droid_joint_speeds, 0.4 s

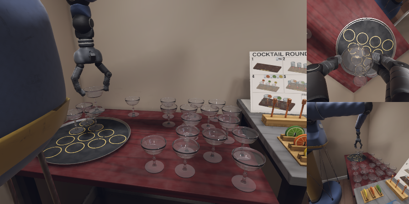R joints 100 9 -111 102 -69 5 51, 678 106 243, 0 0 -100, -65 76 0, 80, tips 0 -56 176, 15 46 178, -15 47 178. Torso joints 809. Camera -13 -315 446, 92 20 -34, 21 -98 -3

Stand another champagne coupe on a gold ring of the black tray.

[-0.21, -0.24, -0.04, -0.23, 0.05, -0.14, 0.08, 0.57, 0.000, 0.000, 0.000, 0.000, 0.000, 0.000, 0.000, 0.000, 0.000, 0.004]
